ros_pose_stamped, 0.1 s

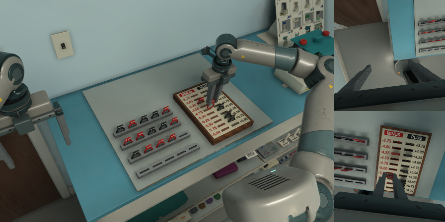R 566 -329 133, 0 1 -100, -1 -100 -1, 23. L 501 318 328, 0 0 -100, 0 -100 0, 128. Base. Camera 21 271 917, 55 -38 -74, -52 -85 5
right_pose: {position: {x: 0.5656, y: -0.3291, z: 0.1327}, orientation: {x: -1.000, y: 0.005, z: 0.001, w: 0.005}}
right_gripper: {position: 0.0228}
left_pose: {position: {x: 0.5014, y: 0.3177, z: 0.3280}, orientation: {x: -1.000, y: -0.001, z: 0.001, w: 0.000}}
left_gripper: {position: 0.1280}
base: {forward: 0.0000, left: 0.0000, turn_left: 0.000}

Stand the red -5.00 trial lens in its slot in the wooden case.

right_pose: {position: {x: 0.5686, y: -0.3447, z: 0.1310}, orientation: {x: -1.000, y: 0.005, z: 0.000, w: 0.001}}
right_gripper: {position: 0.0000}
left_pose: {position: {x: 0.5014, y: 0.3180, z: 0.3278}, orientation: {x: -1.000, y: -0.001, z: 0.001, w: 0.000}}
base: {forward: -0.0001, left: 0.0000, turn_left: 0.000}
